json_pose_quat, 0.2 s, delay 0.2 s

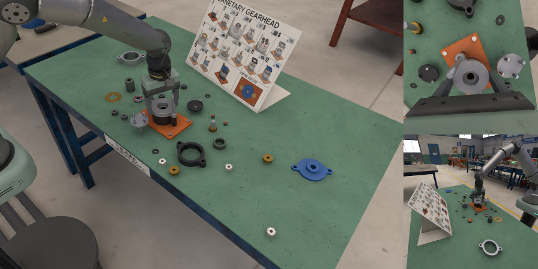R 519 -229 882, 0 0 -100, -94 35 0, 81. Base. Camera 13 -798 1509, 55 44 -71, 64 -77 3
{"arm": {"position": [0.519, -0.229, 0.882], "rotation": [0.001, 0.571, -0.821, 0.001], "gripper": 0.081}, "base": [0.000, 0.000, 0.000]}

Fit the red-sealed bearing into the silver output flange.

{"arm": {"position": [0.518, -0.229, 0.884], "gripper": 0.092}}
